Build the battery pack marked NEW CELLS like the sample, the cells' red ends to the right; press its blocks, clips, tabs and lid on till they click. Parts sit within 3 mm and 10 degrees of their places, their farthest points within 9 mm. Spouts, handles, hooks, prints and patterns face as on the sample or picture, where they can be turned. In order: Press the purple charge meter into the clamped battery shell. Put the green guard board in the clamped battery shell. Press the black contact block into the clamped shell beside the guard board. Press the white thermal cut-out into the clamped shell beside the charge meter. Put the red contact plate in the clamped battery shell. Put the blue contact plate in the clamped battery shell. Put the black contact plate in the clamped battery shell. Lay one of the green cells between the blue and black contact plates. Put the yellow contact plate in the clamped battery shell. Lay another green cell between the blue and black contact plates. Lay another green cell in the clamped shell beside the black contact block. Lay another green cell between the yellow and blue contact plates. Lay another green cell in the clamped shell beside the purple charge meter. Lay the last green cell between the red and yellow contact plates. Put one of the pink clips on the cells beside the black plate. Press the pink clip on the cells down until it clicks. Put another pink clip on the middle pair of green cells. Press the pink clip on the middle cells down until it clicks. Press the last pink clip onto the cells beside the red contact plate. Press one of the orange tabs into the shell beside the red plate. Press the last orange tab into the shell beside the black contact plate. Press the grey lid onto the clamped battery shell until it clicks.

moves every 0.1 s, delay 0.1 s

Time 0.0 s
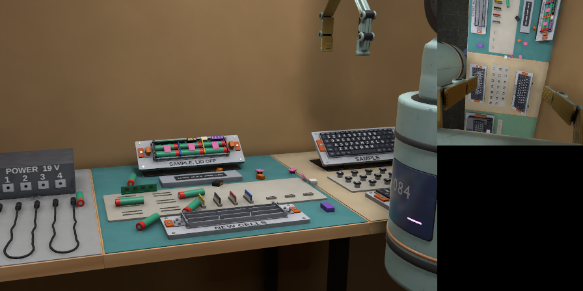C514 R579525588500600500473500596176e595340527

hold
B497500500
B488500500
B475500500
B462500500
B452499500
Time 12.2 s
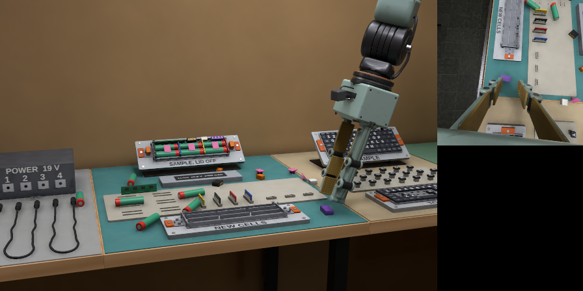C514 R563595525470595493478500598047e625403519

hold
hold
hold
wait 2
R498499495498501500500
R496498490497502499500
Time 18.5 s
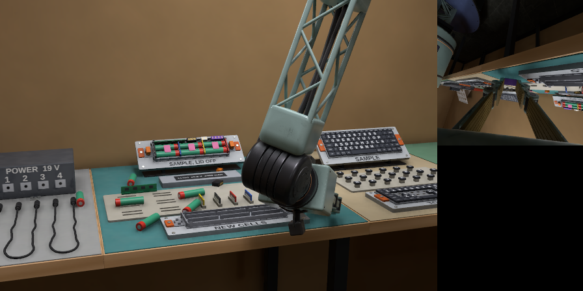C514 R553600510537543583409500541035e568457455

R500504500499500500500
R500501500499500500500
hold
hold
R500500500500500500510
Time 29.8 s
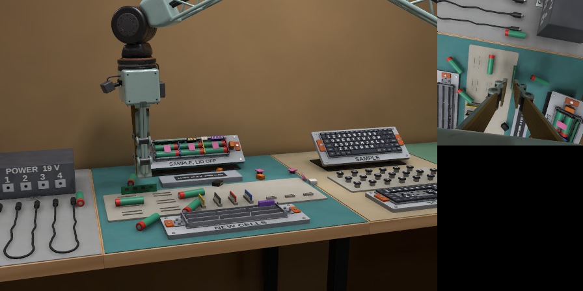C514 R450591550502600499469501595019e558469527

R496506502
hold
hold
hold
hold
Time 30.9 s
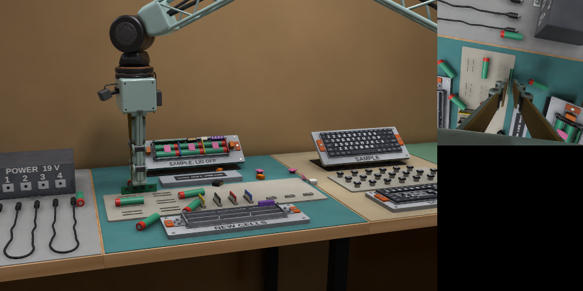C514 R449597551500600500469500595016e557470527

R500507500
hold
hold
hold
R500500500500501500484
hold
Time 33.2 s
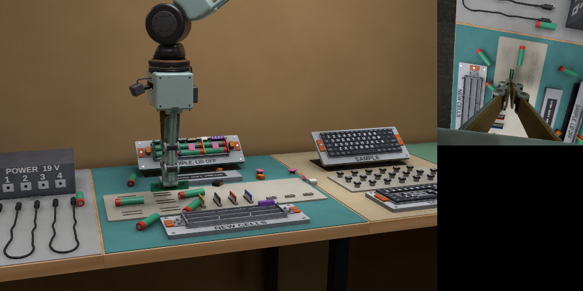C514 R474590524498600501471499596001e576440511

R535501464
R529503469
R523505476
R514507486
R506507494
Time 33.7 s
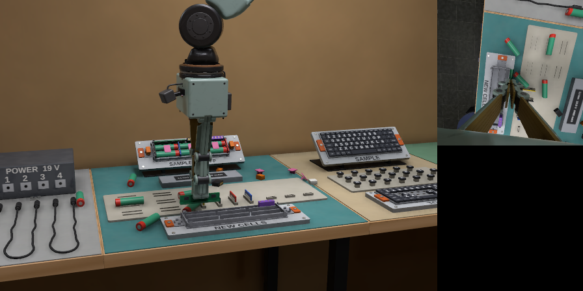C514 R490591508498600501472499596001e582432503

R501505498
hold
hold
hold
hold
hold
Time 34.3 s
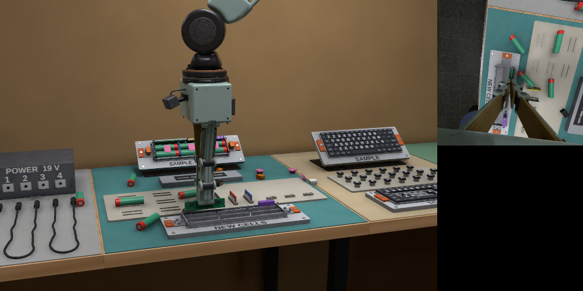C514 R491593507500600500472500596001e582433503

hold
R500502500500501500500
R500503500
R500506500
R500506500
R499505501
R499503502
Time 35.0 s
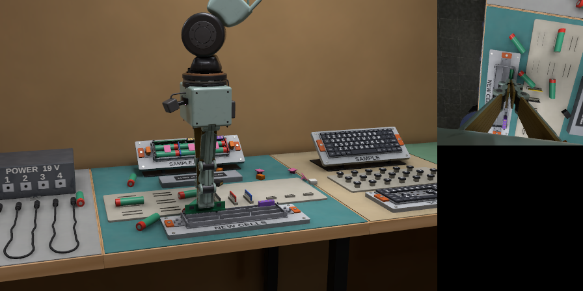C514 R491595507500600500472500596001e580434503

R500505501
R500509500
hold
R500501500500500499500
hold
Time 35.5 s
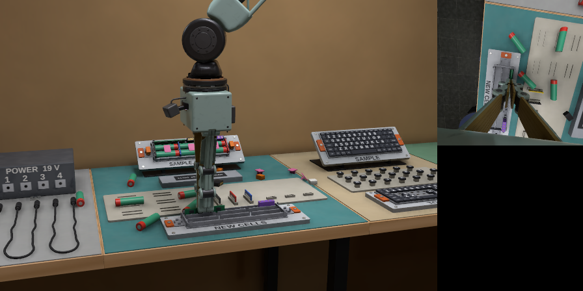C514 R491597508499600500472500596002e580435503

hold
R500501500500500500510
R500501500500500500506
hold
hold
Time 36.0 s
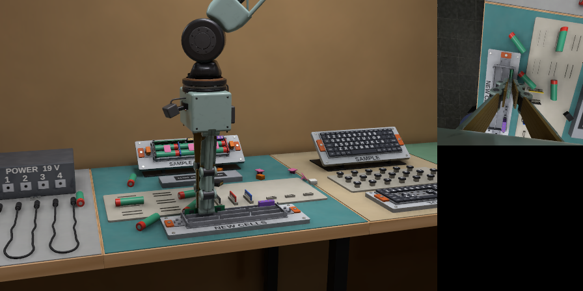C514 R491597508500600500472500596016e579435503

hold
hold
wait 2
R500494500500500500504
R501489502
R503485514500504501500
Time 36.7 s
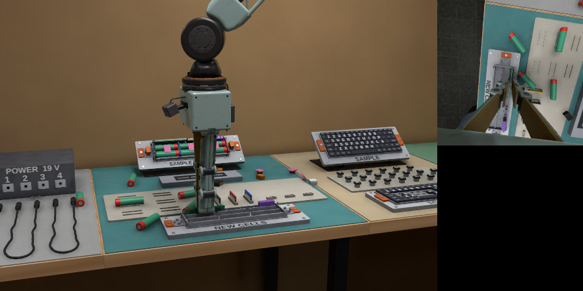C514 R491595508500600500472500596016e581434503

R504486528499508503500
R507489541498514506500
R509495548499518508500
R509499551500521509500
R509499549500522509500
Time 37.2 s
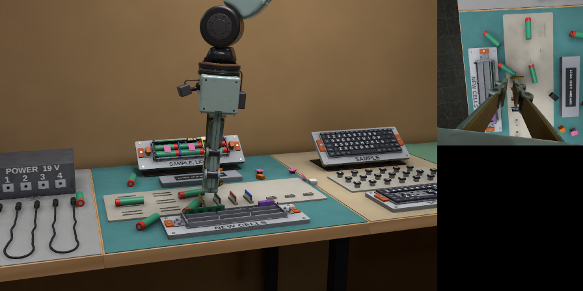C514 R494591529489599499499500600016e589427515

R509500549501522509500
R509500549503522509500
R509501547504520508500
R508502544504518507500
R507503538504514505500
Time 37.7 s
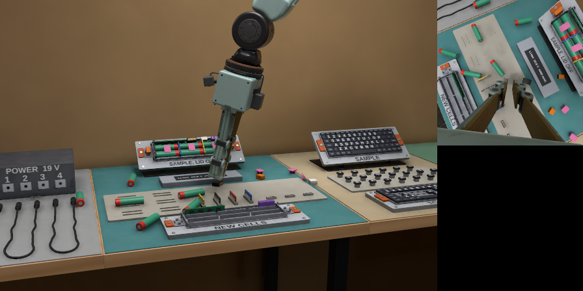C514 R499591556474596509538502592016e597422525

R505505530503510503500
R503506519503506502500
R501507509
R500505502
R500502501
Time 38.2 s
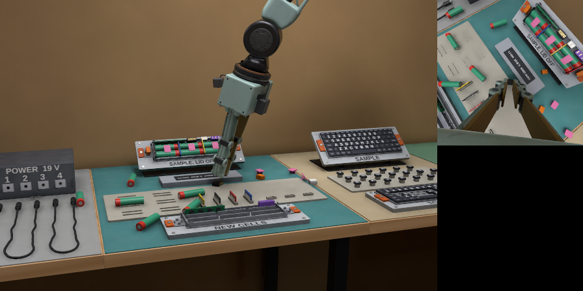C514 R500594563472595514545501589016e596423529

hold
hold
R499500500500500500523
hold
R500500500
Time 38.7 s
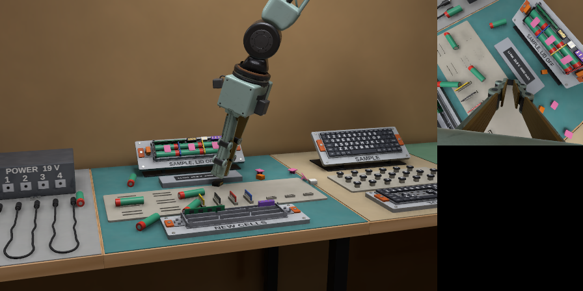C514 R500594563472595514545500589030e596423529

hold
hold
hold
R500506500
R501512500
R501515500
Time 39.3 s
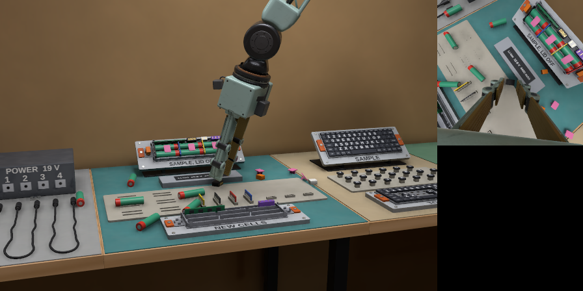C514 R500597563472595514545500589039e595425529

R501512500
R500507500
hold
hold
R500500500500500500485
R500500500
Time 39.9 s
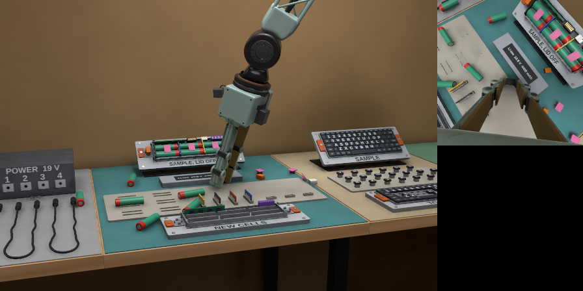C514 R500600563472595514545500589039e593426530

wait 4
R500500500500500500495
hold
hold
R500494500
R500489500499499498500
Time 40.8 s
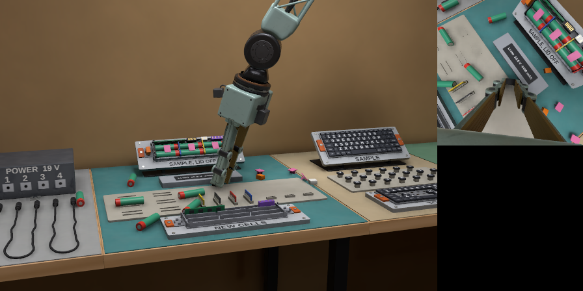C514 R500600563472595514545500589027e594426530

R499489500497494492500
R498494500495488487500
R497497499493485484500
R496497498494483482500
R495499497494481479500
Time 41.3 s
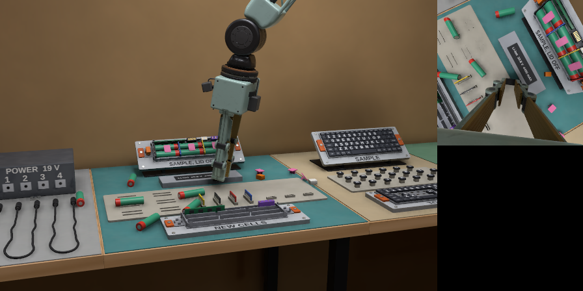C514 R500595563489599504529499596027e589431533

R495499496496480476500
R495500496498479474500
R496502495500478473500
R496504494503477472500
R496504492506476472500
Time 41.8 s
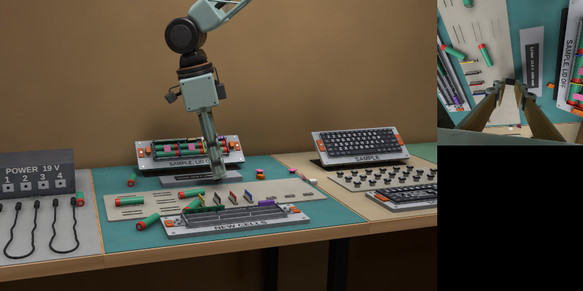C514 R497594561531595502491501600027e566457531

R496505491509475471500
R498506490512473470500
R499507488515472470500
R500507487518473472500
R500506488519475476500
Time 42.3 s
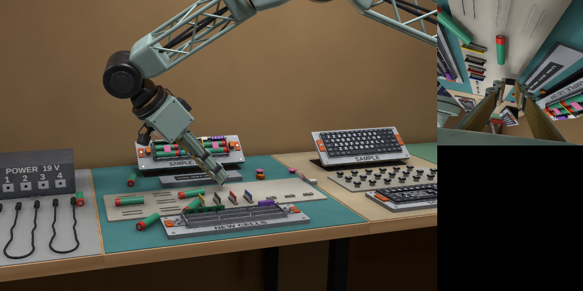C514 R496596556563567539447501585027e546488510

R500507490516481482500
R500507492511487489500
R500508496505494494500
R500507499
R500504501
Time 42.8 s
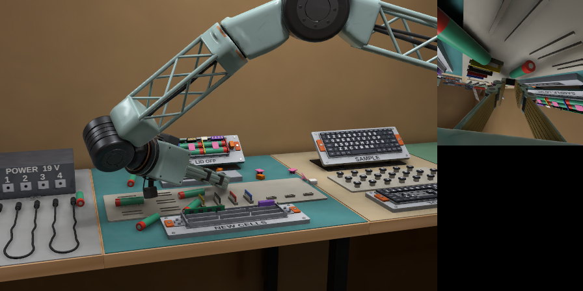C514 R496600552563542566428500569027e541500497

hold
hold
R500501500500500501510
hold
R500500500500500500500
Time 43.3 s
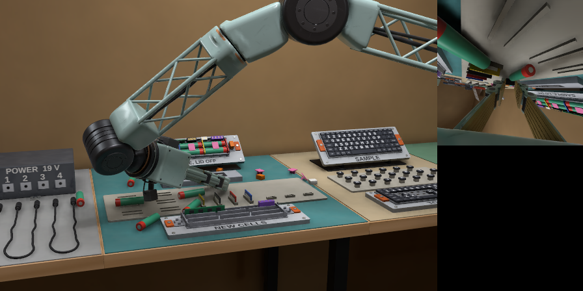C514 R496600552563542565428500570028e541499497

hold
hold
hold
R500498500496500504500
R501496501492500508500
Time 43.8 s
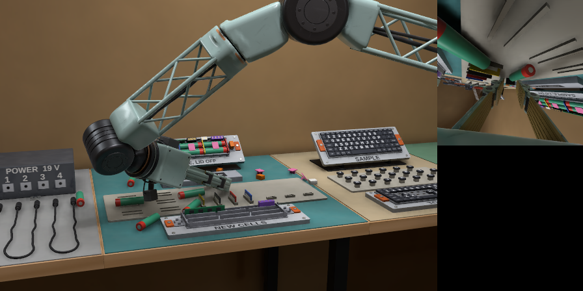C514 R496601552562544565428500569037e542497498

R502492502487500512500
R501493502484500516500
R502490502481500518500
R503491502479500519500
R503492503479501520500
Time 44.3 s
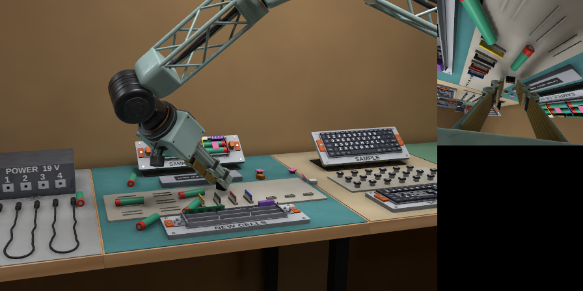C514 R497597554546574549427500569037e555467506

R503492503478501521500
R503492504476502522500
R505492505474503524500
R504492505478511524500
R502493504486527518500
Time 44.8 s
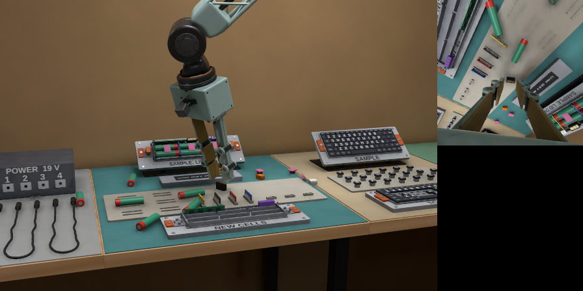C514 R499593556514598514433499574037e579438523

R500497502492539511500
R500500502495544506500
R501498501497544505500
R501499500499544505500
R501500500500543505500
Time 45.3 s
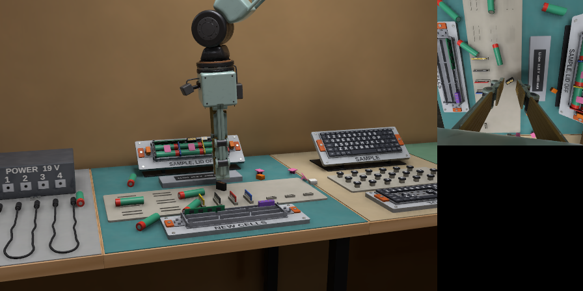C514 R500592556503600500512499599037e585434530

R500500500500541503500
R500500500500538502500
R500500499500534501500
R500501499500526501500
R500503500500516500500
